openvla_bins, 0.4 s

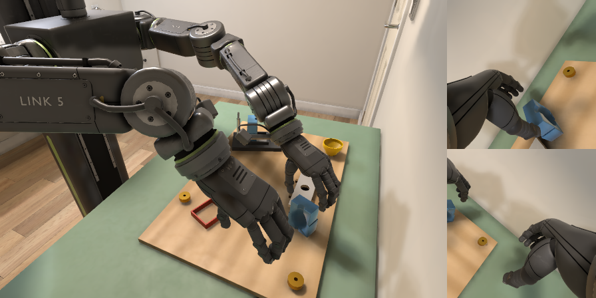R 35 108 355, 4 82 57, 90 22 -38, 58, tips 13 4 104, 18 74 105, 4 74 105, -10 75 102, -23 75 92. L 160 91 520, 15 87 46, -62 -28 73, 63, tips 13 -2 105, 17 -77 105, 4 -77 105, -11 -78 102, -23 -79 90. Base. Camera 1261, -4 -82 -57

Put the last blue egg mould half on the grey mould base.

128 128 128 128 128 128 183 128 128 128 128 128 128 128 128 128 128 128 128 128 128 128 128 140 139 128 126 127 199 128 128 128 128 128 128 128 128 128 128 128 128 128 128 128 128 128 128
